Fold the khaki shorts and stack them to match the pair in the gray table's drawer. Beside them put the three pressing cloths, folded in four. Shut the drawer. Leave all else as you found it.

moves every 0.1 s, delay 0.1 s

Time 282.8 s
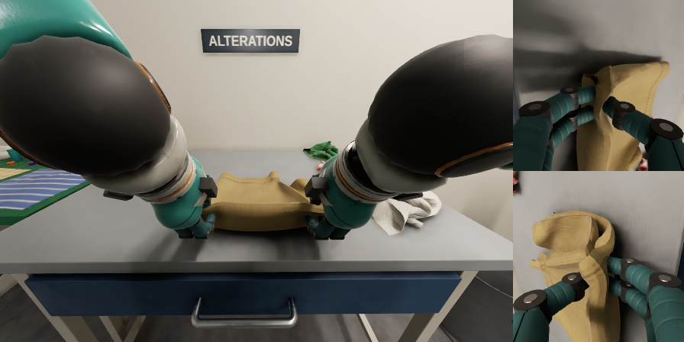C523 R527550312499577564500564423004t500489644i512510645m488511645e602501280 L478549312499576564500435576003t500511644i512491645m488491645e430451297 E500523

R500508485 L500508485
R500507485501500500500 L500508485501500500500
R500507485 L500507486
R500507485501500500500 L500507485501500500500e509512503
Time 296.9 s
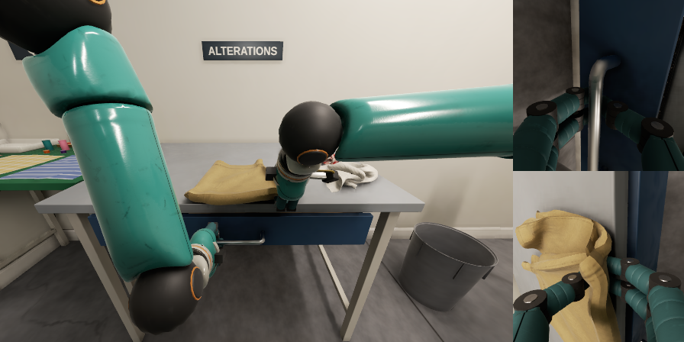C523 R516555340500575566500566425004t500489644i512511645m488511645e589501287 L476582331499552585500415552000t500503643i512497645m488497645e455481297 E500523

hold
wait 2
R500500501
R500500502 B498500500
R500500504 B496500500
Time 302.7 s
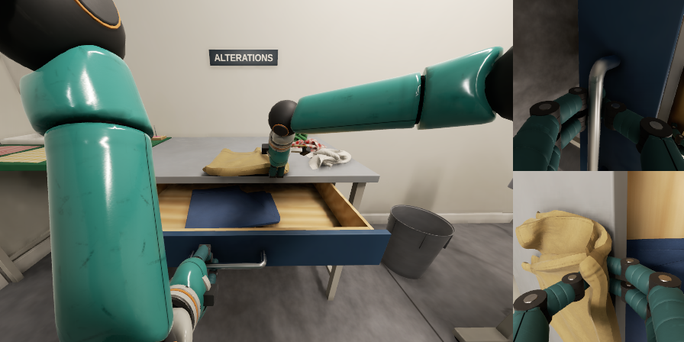C523 R515555381500575566500566425004t500489644i512510645m488511645e570496294 L476582312499551586499414551000t500502643i512499645m488498645e459487295 E500523

L500500460
L500499462499501500500
L500500465
L500500469
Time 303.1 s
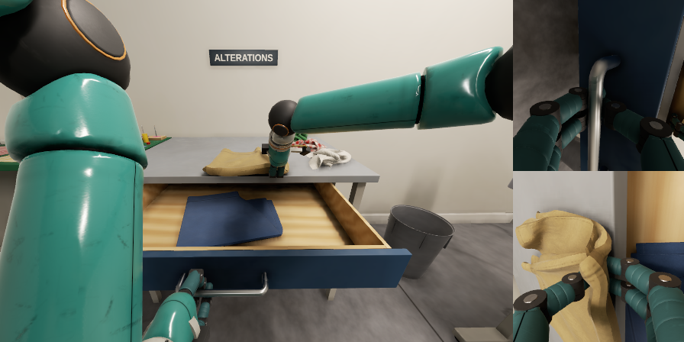C523 R515555381500575566500566425004t500489644i512510645m488511645e570496294 L476582299500551586500414551000t500503644i512499645m488499645e459494293 E500523

L500499472
L500500473
L500500474e507512493
L500499475
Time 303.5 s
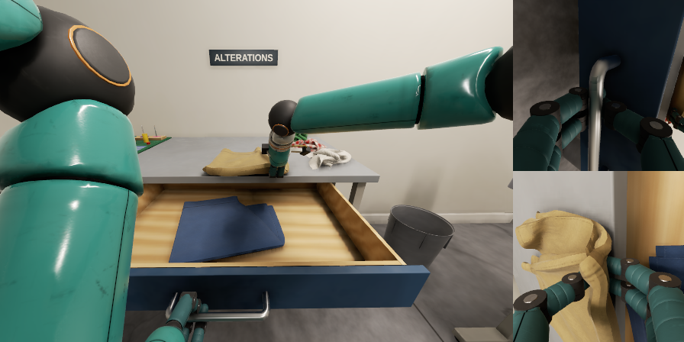C523 R515555381500575566500566425004t500489644i512511645m488511645e570496294 L476582291500551586500414551000t500503644i512499645m488499645e461499290 E500523

L500500479
L500500482
L500499484
L500500485
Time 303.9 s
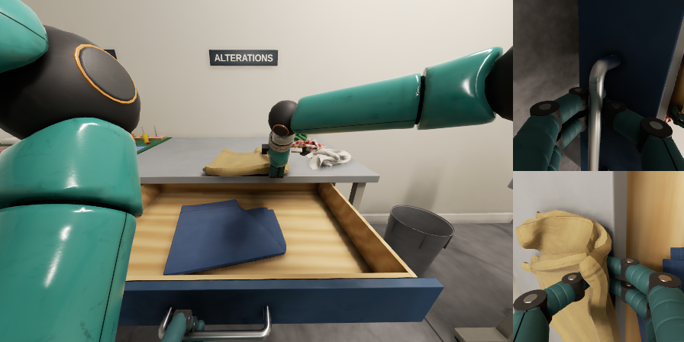C523 R515555381500575566500566425004t500489644i512510645m488511645e570496294 L476582286499551586500414551000t500503644i512499645m488499645e462501289 E500523

L500500488
hold
hold
hold
L499499496
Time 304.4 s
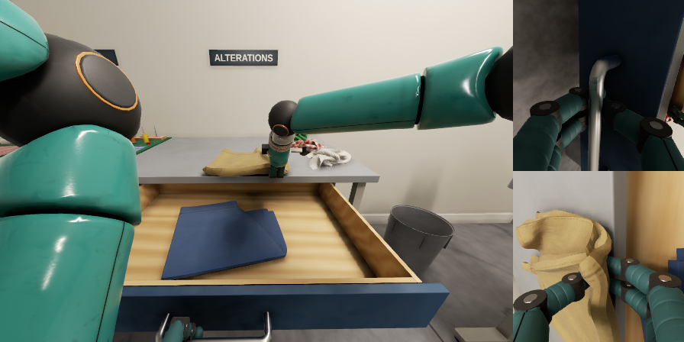C523 R515555381500575566500566425004t500489644i512510645m488511645e570496294 L476582285499552586500414551000t500503644i512499645m488499645e462502288 E500523

L499499500t500483490i500514493m500513493
L500499500t500494497i500505498m500504498
Lt500506501i500494501m500494501
L500500499t500516502i500485501m500485501
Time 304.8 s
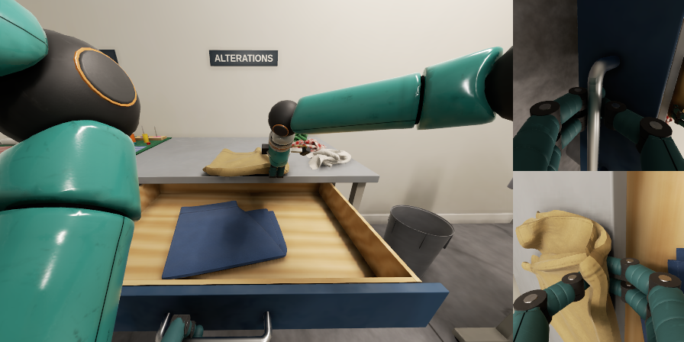C523 R515555381500575566500566425004t500489644i512510645m488511645e570496294 L476582285499552585500415552000t500504644i512497646m488497646e462502289 E500523

Lt500518502i500486500m500482501
Lt500515501i500485500
hold
Lt500505500m500496500
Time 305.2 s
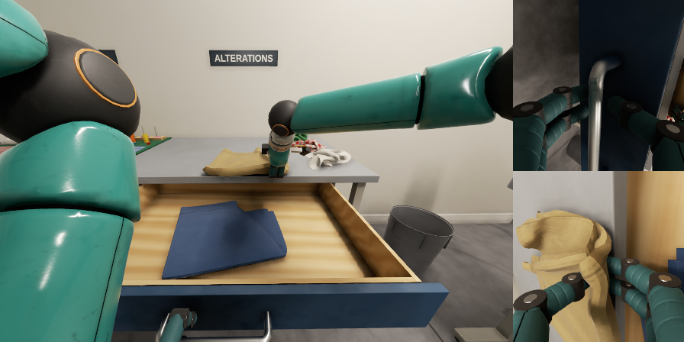C523 R515555381500575566500566425004t500489644i512510645m488511645e570496294 L476582285500552585500415552022t500519645i512481646m488480647e462502289 E500523

Lt500505501
Lt500505501
L500499500499500500500t500509501i500495500m500496500
L500496495497500500500t500511501m500495500
L500492490495500500500t500511501m500496500
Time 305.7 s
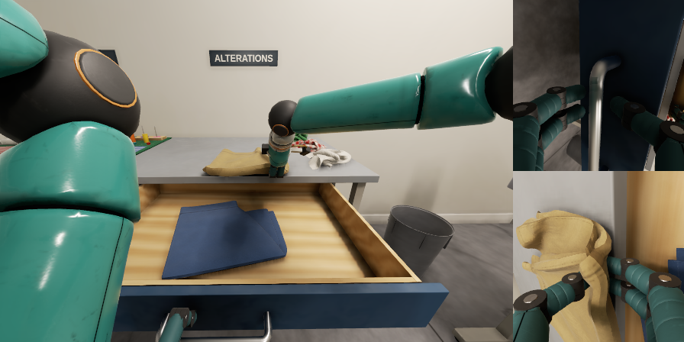C523 R515555381500575566500566425004t500489644i512510645m488511645e570496294 L476582284500553585500415553029t500523645i512477646m488477647e462501289 E500523

L500490487494500500500
L500488488494500500500t500499500
L499482492495500500500t500496500e500484506
L498477497496500500500e499479508
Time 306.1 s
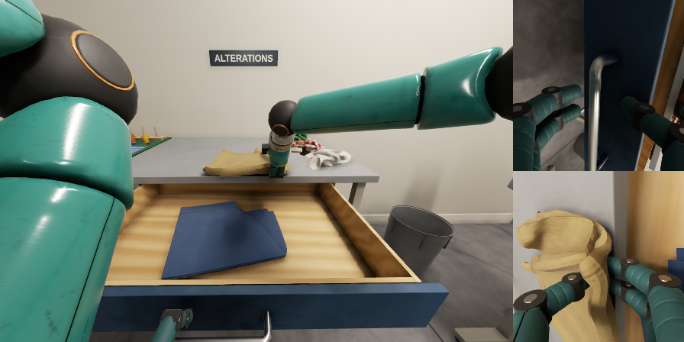C523 R515555381500575566500566425004t500489644i512510645m488511645e570496294 L476577279500560580500420560039t500530645i512475646m488474647e461496291 E500523

L498474500497499500500e496477510
L498473501497499500500e495475510
L498473502497500500500
L499478501498500500500
